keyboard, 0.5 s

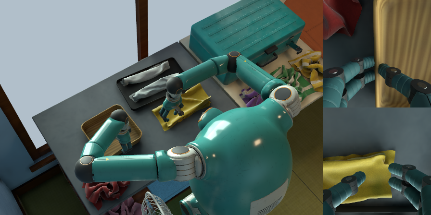R 78 1596 941, -2 100 -1, -84 -3 -54, 33, tips 0 -26 145, 12 24 147, -12 24 147. L -133 1636 793, 3 100 -7, -54 7 84, 0, tips 0 9 145, 12 -9 146, -12 -8 146. Base. Camera 2466, 2 85 52, 100 -2 0

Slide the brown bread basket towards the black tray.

L> d44 f1 s22 k1 e1 l1 x1 index 0 0 -1 middle 0 -1 1
